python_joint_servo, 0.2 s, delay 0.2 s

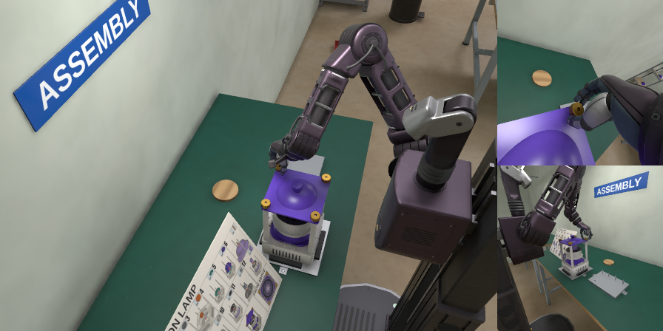R joints 147 12 -136 127 100 -69 139, 411 -92 254, 0 0 -100, 66 -75 0, 28, tips 13 18 105, 20 58 105, 5 59 106, -9 35 48, -18 35 43. Torso joints 647. Base. Camera 213 659 1124, 24 -62 -74, -95 -32 -3
arm.servo_j([2.566, 0.212, -2.377, 2.217, 1.751, -1.212, 2.429])
arm.gripper.move(0.028)
arm.move_thumb(0.013, 0.018, 0.105)
arm.move_index(0.020, 0.058, 0.105)
arm.move_middle(0.005, 0.059, 0.106)
arm.move_ring(-0.009, 0.035, 0.048)
arm.move_little(-0.018, 0.035, 0.043)
torso.move(0.647)
base.move(0.000, 0.000, 0.000)

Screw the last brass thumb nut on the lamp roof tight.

arm.servo_j([2.440, 0.675, -2.232, 2.411, 1.287, -1.065, 1.697])
arm.gripper.move(0.032)
arm.move_thumb(0.012, 0.017, 0.105)
arm.move_index(0.020, 0.062, 0.105)
arm.move_middle(0.005, 0.062, 0.105)
arm.move_ring(-0.009, 0.034, 0.054)
arm.move_little(-0.017, 0.033, 0.049)
